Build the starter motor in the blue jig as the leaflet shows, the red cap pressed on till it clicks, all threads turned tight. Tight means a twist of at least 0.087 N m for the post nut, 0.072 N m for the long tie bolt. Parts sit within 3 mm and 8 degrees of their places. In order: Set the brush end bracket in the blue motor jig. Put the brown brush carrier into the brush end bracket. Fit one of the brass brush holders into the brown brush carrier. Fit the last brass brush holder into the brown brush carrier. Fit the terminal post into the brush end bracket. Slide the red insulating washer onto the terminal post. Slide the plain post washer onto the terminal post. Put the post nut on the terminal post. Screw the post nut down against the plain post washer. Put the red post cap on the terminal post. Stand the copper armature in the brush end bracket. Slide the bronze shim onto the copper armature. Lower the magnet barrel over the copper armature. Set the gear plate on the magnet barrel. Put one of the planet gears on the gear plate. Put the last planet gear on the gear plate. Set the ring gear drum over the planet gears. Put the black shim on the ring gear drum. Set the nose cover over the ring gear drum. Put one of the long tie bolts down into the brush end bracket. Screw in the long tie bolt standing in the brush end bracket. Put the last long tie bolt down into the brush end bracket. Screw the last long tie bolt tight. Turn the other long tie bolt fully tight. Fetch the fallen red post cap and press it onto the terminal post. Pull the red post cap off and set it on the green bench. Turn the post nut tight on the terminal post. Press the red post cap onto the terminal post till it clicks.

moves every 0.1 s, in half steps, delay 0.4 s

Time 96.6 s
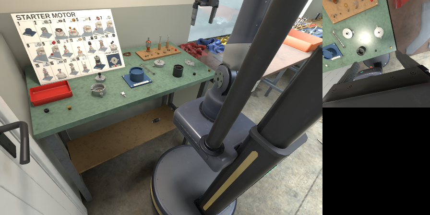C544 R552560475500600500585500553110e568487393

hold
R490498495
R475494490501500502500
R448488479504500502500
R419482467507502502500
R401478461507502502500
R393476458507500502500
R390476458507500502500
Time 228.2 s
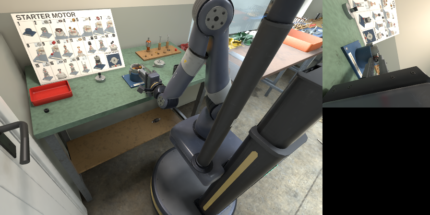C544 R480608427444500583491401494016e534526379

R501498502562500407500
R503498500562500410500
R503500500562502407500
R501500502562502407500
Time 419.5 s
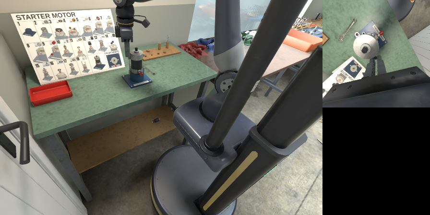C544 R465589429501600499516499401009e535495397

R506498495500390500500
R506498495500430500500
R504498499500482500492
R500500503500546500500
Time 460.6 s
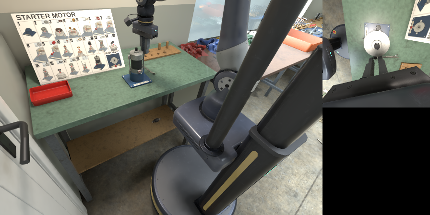C544 R483589441500600500418500557011e545491398

R503498495500570500504
R502498499500518500510
R500498503500454500504
R500500506498406501500
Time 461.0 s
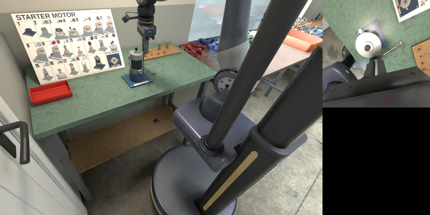C544 R484589440500600500471500596010e546491398

R500500506498386501500
R498498507501392502500
R498498504501430502500
R501500502500482500492
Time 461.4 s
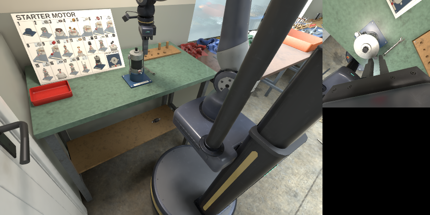C544 R484589440500600500466500594014e546491397

R505500496500546500500
R506500495500594500500
R506500492500616500500
R505500493500608500500
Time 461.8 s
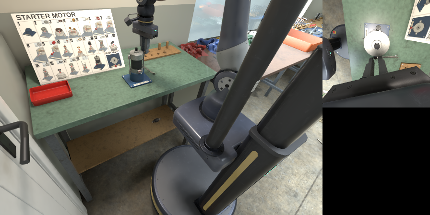C544 R483589441499600499417500557011e546491398

R503500495499568498500
R503500497499526498500
R502500499500504500500
hold
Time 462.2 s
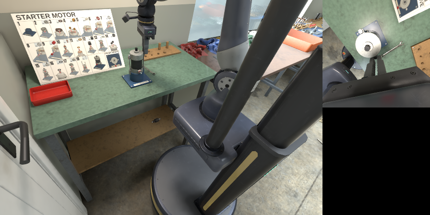C544 R484589440499600500471500596009e546491397

hold
R500500503500450500505
R500500506500402500500
R498500507498382501500
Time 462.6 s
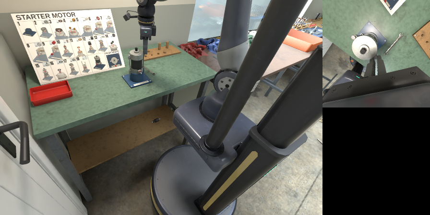C544 R484589440500600500491500600009e546491397

R498498507498390501500
R498498504500432500500
R500498500500484500492
R503500497500544500500
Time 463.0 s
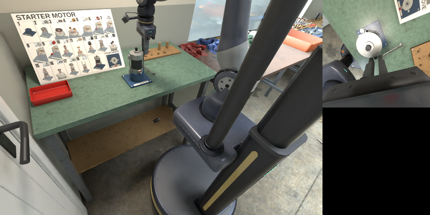C544 R484589441500600500447500585014e546491398

R506500495500594500500
R506500495502616499500
R505500493502610499500
R505500496500568500500
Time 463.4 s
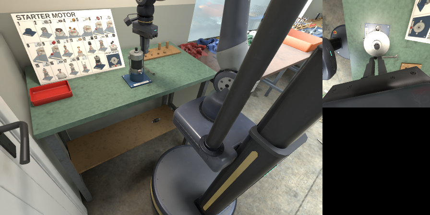C544 R483589441500600499421501561011e545491398

R502500499500516500510
R503500503500454500504
R500500506500406500500
R498498507498384501500
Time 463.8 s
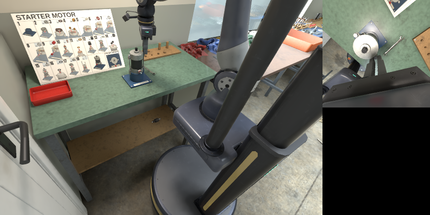C544 R484589440500600500487500599010e546491397

R497498505498390501500
R498498504501430502500
R501500502501484502492
R505500496500546500500
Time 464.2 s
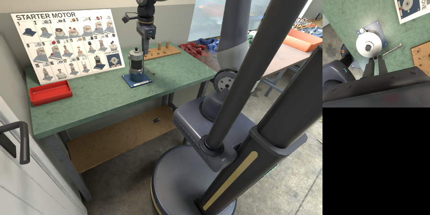C544 R484589441500600500447500585014e546491398

R506500495500594500500
R506500492500614500500
R505500493499610498500
R503500495499568498504
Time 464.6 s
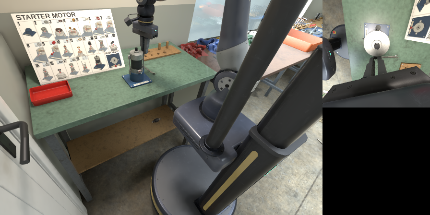C544 R483589441499600499421500561010e545491398

R503500497500516500510
R501500502500456500504
R500498506500408500500
R498498507498386501500
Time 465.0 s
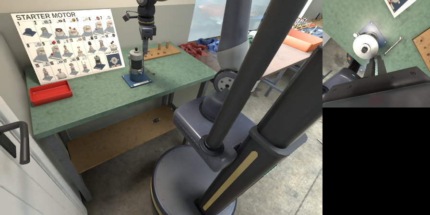C544 R484589440500600500487500599010e546491397

R498498507498390501500
R498500504500432500500
R501500502500482500492
R503498497500544500500
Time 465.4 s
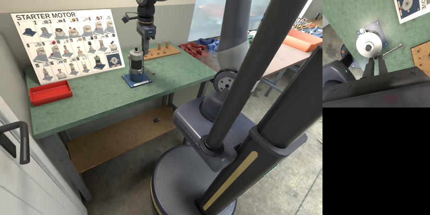C544 R484589441500600500447500585014e546491398

R506498495500594500500
R506498492502616499500
R505498493502612499500
R503498495500570500500
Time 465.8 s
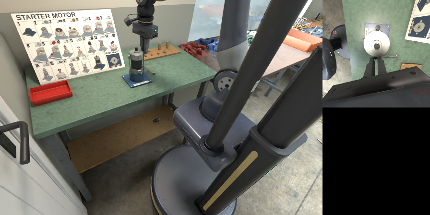C544 R483589441500600499421500561010e545491398

R502498499498518501505
R501498502498454501500
R500498506500406500500
R498500507500386500500
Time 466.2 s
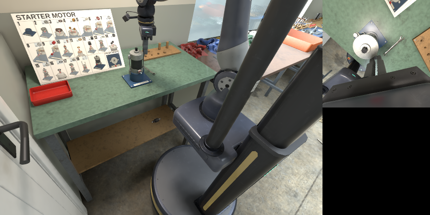C544 R484589440500600500487500599009e546491397

R498500507500388500500
R498500504501430502500
R501498502501484502492
R505498496500546500500
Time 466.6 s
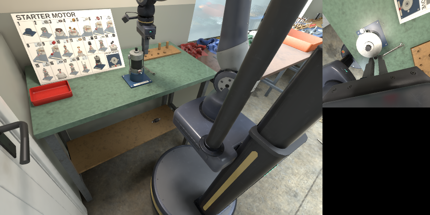C544 R484589441500600499448500585014e546491398

R506498495500594500500
R506500492500616500500
R505500493500610500500
R503500495500570500500
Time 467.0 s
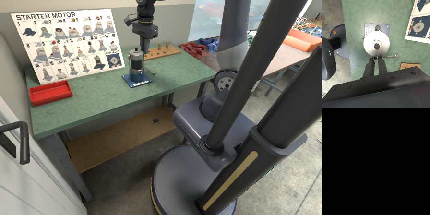C544 R483589441500600500421500561011e545491398

hold
hold
hold
hold
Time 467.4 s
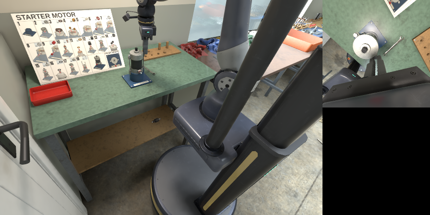C544 R484589440500600500486500599009e546491397

R501500502498450501505
R500500506498402501500
R498498507500384500500
R497498505500390500500
R500498503500432500500
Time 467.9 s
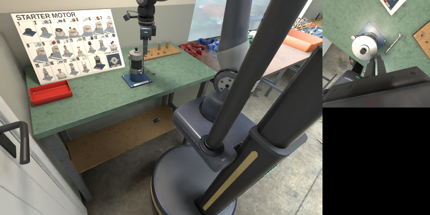C544 R484589440500600500486500599009e546491397

R501500502500484500492
R503500497500546500500
R506500495500594500500
R506498492500614500500
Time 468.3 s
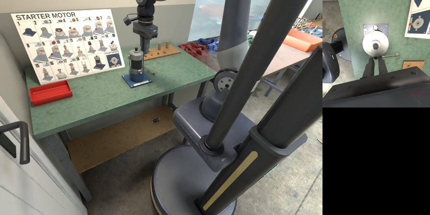C544 R483589441500600499420500559014e545491398

R505498493500610500500
R503498495500568500500
R502498499500518500505
R501498502500454500500
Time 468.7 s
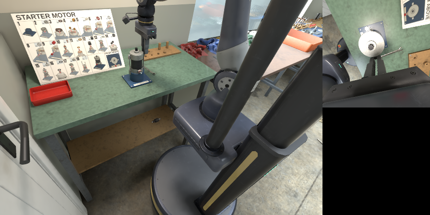C544 R484589441499600499451500587009e546491398

R500500506500406500500
R498500507500386500500
R498500507500390500500
R498498504500430500500
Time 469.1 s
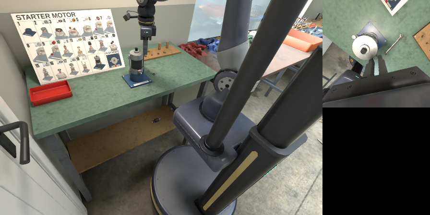C544 R484589440500600500485500599014e546491397

R501498502500482500492
R505500496500546500500
R506500495500594500500
R505500493500614500500
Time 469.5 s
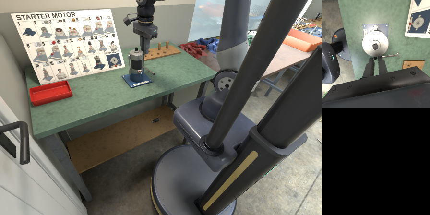C544 R483589441500600499420500559014e545491398

R505500493500610500500
R503500495500568500500
R503500497500516500510
R501500502500454500505
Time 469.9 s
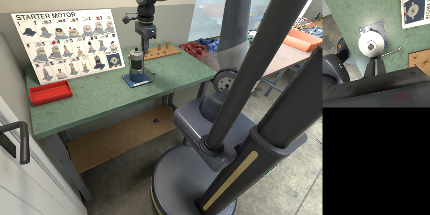C544 R484589441500600499452500588009e546491398

R500500506500406500500
R498498507500386500500
R498498507500390500500
R498498504500430500500
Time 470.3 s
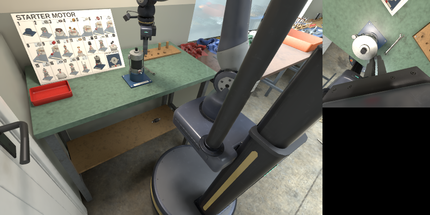C544 R484589440500600500484500599014e546491397

R500500500500482500492
R505500496500546500500
R506500495500594500500
R506500492500616500500
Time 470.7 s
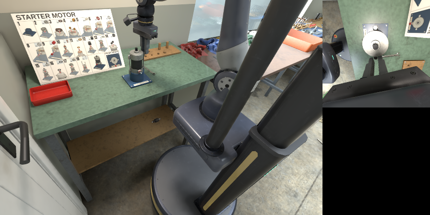C544 R483589441500600500420500559014e545491398

R505500493500610500500
R503498495500568500500
R503498497500516500505
R501500502498454501500
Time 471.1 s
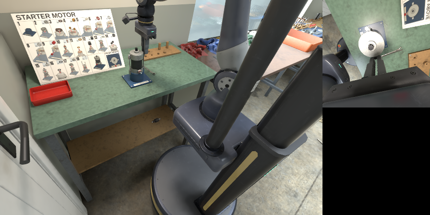C544 R484589441500600500451500587009e546491398

R500500506498406501500
R498498507500386500500
R498498507500390500500
R498498504500430500500
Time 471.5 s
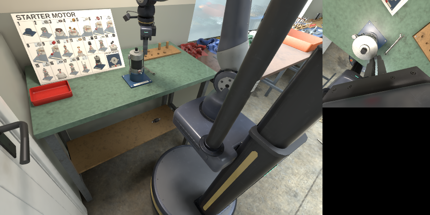C544 R484589440500600500484500599014e546491397

R501500502501484502492
R503500497501546502500
R506498495500594500500
R505498493499612498500
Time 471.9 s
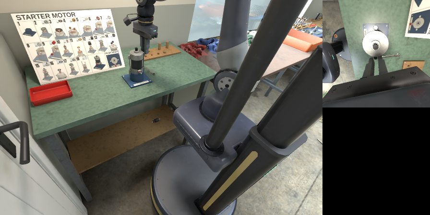C544 R483589441500600499420501559014e545491398

R505498493500610500500
R503498495500570500500
R503498497500524500500
hold
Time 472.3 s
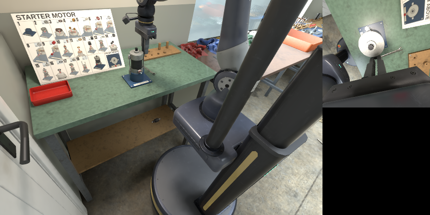C544 R484589441500600500451500587009e546491398

hold
hold
R500498503500450500505
R500498506500402500500
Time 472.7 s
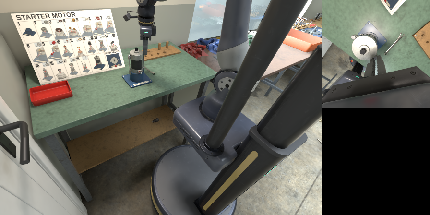C544 R484589440500600500491500600009e546491397

R498500507498384501500
R498500507498390501500
R498500504500430500500
R501498502500482500492
R505498496500544500500
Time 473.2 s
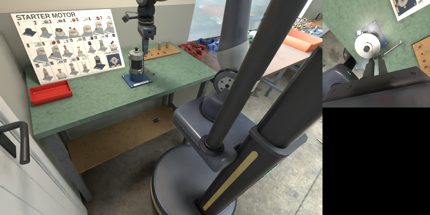C544 R484589440500600500457500590014e546491398

R506498495502594499500
R506498492502616499500
R505498493500610500500
R503498495500570500504
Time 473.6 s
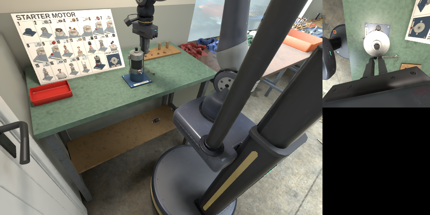C544 R483589441500600499418500558011e545492399

R502498499500516500510
R501498502498456501504
R500500506498406501500
R498500507500384500500
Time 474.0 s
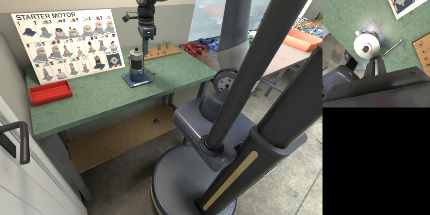C544 R484589440500600500481500598010e546491398

R498500507501388502500
R498498504501430502500
R501498502500482500493
R503500497500544500500
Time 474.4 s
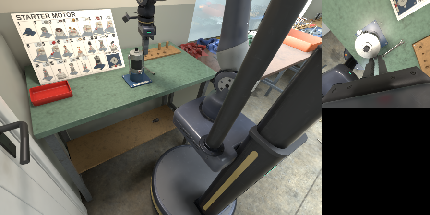C544 R484589440500600499457501590014e546491398

R506500495500594500500
R506500492500616500500
R505500493500612500497
R503500495500568500497
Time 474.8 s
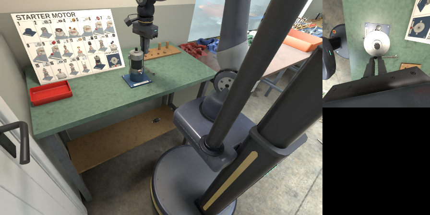C544 R483589441500600499418500557011e545491398

R502500499500516500504
R500500503500456500500
R500498506500406500500
R498498507500384500500
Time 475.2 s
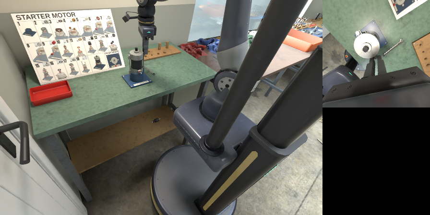C544 R484589440500600500480500598010e546491397

R498500507500392500500
R500500503500432500500
R500498500500484500492
R503498497500546500500
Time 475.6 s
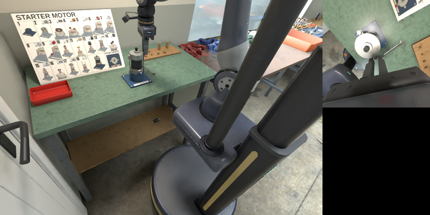C544 R484589440500600500456500590014e546491398

R506500495500594500500
R508500493500614500500
R505500493500610500500
R505498496500568500500
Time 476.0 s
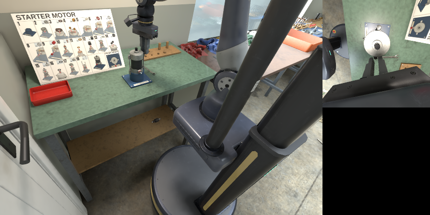C544 R483589441500600500418500557012e545491398

R503498497500526500504
hold
hold
hold
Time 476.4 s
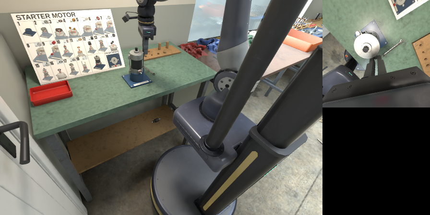C544 R484589440500600500480500598010e546491397

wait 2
R503500503498450501510
R500500506498402501504
R498498507500384500500
R497498505500390500500
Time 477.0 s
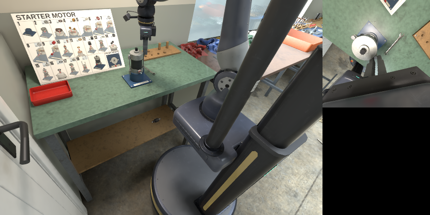C544 R484589440500600500491500600010e546491397

R500500503500430500500
R501500502501482502492
R503498497501546502500
R506498495500594500500
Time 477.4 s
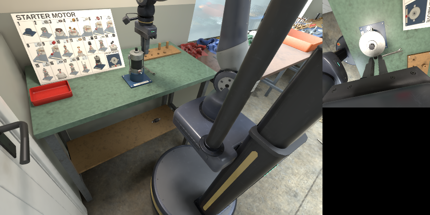C544 R484589441500600499430500572014e546491398

R506498492500616500500
R505498493500610500500
R503498495500568500500
R503498497500526500500
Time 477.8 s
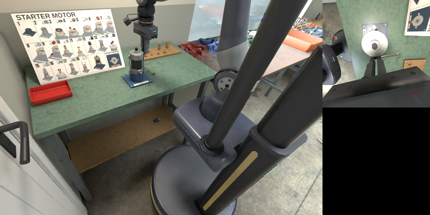C544 R484589441499600500433500575009e546491398

hold
hold
hold
R500498503500450500505
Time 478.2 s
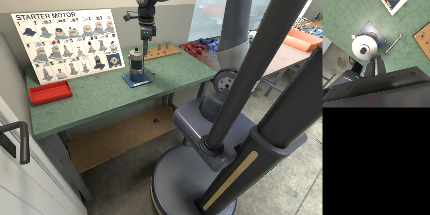C544 R484589440500600500491500600009e546491397

R498498507500402500500
R498498507498384501500
R498500504500390500500
R500500503500430500500
R500500500500484500492
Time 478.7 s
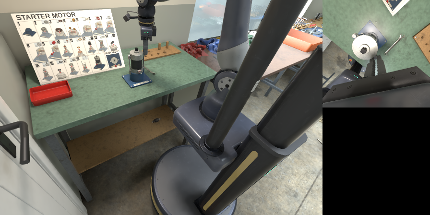C544 R484589440500600500477500597010e546491397

R503498497500546500500
R506498495500594500500
R505498493500614500500
R505498493500610500500
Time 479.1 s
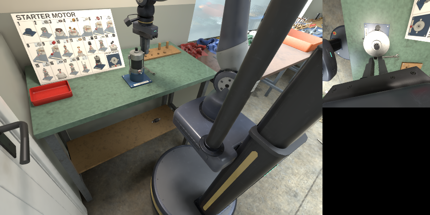C544 R483589441500600499418500557014e545491398

R503498495500570500500
R502498499500516500505
R500498503500454500500
R500498506500406500500
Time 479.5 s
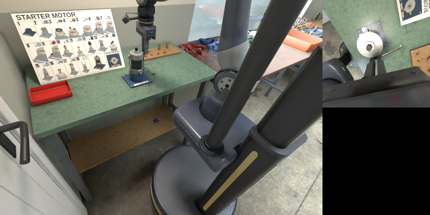C544 R484589440500600500461500592009e546491398

R500500506500384500500
R498500507500388500500
R498500504500432500500
R501498502500484500492
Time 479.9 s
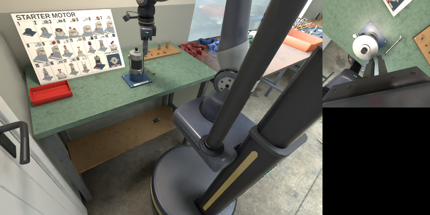C544 R484589440500600500476500597014e546491397

R505498496500544500500
R506498495500594500500
R505498493500616500500
R505498493500610500500
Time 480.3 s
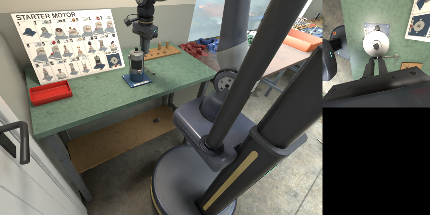C544 R483589441500600500418500557014e545491398

R503498495500568500500
R502498499500518500510
R501498502498454501505
R500500506498406501500
